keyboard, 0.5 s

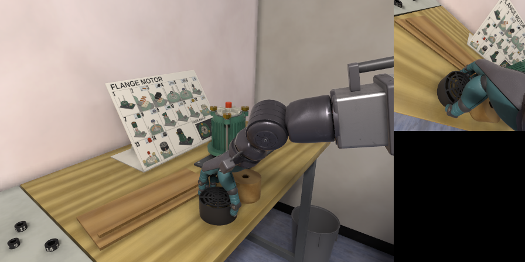R 35 338 489, 1 100 0, -64 1 77, 82, tips 15 1 123, 21 100 120, 4 97 123, -13 95 120, -28 94 102. Base. Camera 1194, -1 33 94, 100 4 0

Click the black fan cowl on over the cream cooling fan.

> d2 r57 w7 q1 x15
